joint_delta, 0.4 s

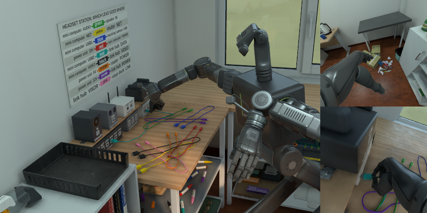R joints 105 95 -115 88 -128 85 -30, 306 -731 30, 27 -26 -93, -77 -64 -5, 0, tips 12 41 107, 19 53 109, 7 45 63, -10 43 56, -21 41 51. L joints 147 82 -109 140 -107 100 -62, 395 338 271, 35 -21 -91, -52 -85 0, 96, tips 15 12 123, 21 -106 124, 4 -106 125, -13 -107 122, -28 -104 102. Torso joints 189. Base. Camera 934 1231 907, -30 -87 -38, -94 35 -6

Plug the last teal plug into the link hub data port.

R501498503500498497500501t511529474i507472473m500500501r500500500l500500500 L499499499499499499500500m500500500 B500500500
